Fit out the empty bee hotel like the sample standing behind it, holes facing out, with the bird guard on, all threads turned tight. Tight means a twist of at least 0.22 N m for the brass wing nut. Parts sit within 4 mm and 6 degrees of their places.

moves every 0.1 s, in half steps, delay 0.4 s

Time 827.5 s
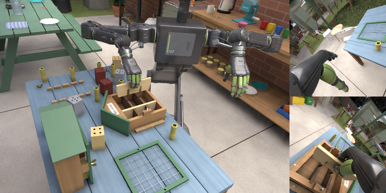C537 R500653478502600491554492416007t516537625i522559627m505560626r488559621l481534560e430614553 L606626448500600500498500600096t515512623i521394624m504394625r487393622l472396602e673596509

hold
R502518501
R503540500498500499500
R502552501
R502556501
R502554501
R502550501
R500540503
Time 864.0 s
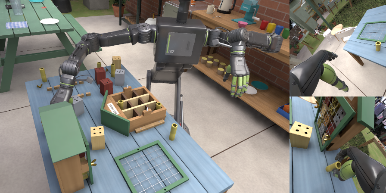C537 R424672432499600500473500404030t515526623i524572625m506571624r490540565l479539559e436623531 L606626448500600500498500600096t515512623i521394624m504394625r487393622l472396602e673596509

Rt502511500i497492500m497492500
hold
Rm498493500
hold
Rt500506500m501496500
Rt500509499i500497499m501494499
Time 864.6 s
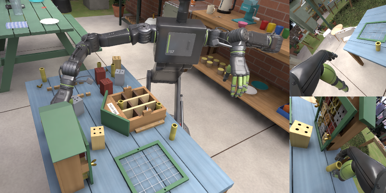C537 R424674432499600500473500404028t515526624i522569626m505569625r490540566l479539560e436623531 L606626448500600500498500600096t515512623i521394624m504394625r487393622l472396602e673596509

Rt500511498m501493498
Rt499512497i501496498m500492497
Rt499513496i501495499m500491496
Ri500495499m500490495
hold
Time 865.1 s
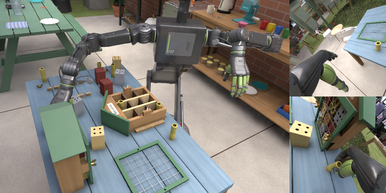C537 R424674432499600500473500404020t517531625i521565626m504566626r490540566l479539560e436623531 L606626448500600500498500600096t515512623i521394624m504394625r487393622l472396602e673596509

hold
R499470504
R495440506
R480416513
R467408520
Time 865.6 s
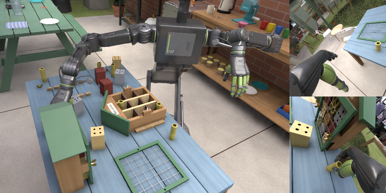C537 R424674432499600500473500404018t517531625i522564625m504566625r490540566l479539560e436623531 L606626448500600500498500600096t515512623i521394624m504394625r487393622l472396602e673596509

R461404525
R468410526500502500500
R503420530500504500500
R540434533500506500500
R574460531500508500500
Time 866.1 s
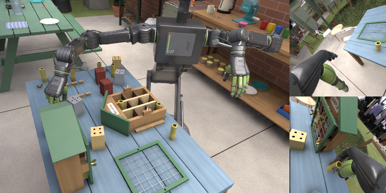C537 R418656435499600500473500404018t517531625i522564625m504565625r490540566l479539560e435620532 L606626448500600500498500600096t515512623i521394624m504394625r487393622l472396602e673596509

R593482526500510500500
R600496523500510500500e495496514
R602500525501510498500e496496505
R602498525501510498500e501498496
R600498523501510498500e505500484
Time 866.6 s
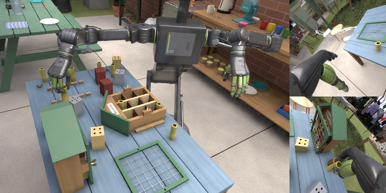C537 R426640442499600500468499405018t517531625i522564625m503565625r490540566l479539560e433616537 L606626448500600500498500600096t515512623i521394624m504394625r487393622l472396602e673596509

R601498522501510498500e507500475
R601498522501510498500e511500466
R603498523500508500500
R600498523502508501500
R595502524503510500500
